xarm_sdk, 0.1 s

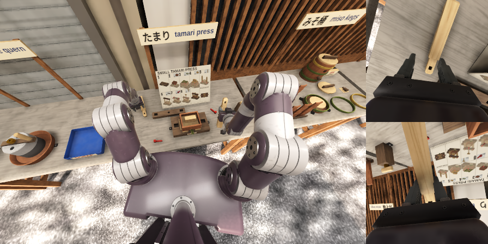R 477 -186 229, 85 6 -52, -7 100 -1, 33. L 517 426 78, 21 14 -97, 57 -82 1, 58. Base. Camera 5 11 866, 48 6 -88, 13 -99 0
right.set_servo_cartesian([477.1, -185.8, 228.5, -178.8, 58.9, -174.6])
right.set_gripper_position(301)
left.set_servo_cartesian([516.7, 425.6, 77.8, 179.6, -14.7, 34.8])
left.set_gripper_position(524)
base.move(0.0, 0.0, 0.0)

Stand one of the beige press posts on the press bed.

right.set_servo_cartesian([478.0, -186.2, 228.2, -178.8, 58.8, -174.7])
right.set_gripper_position(210)
left.set_servo_cartesian([517.1, 425.6, 77.5, 179.6, -14.7, 34.8])
base.move(-12.6, 24.9, -4.1)
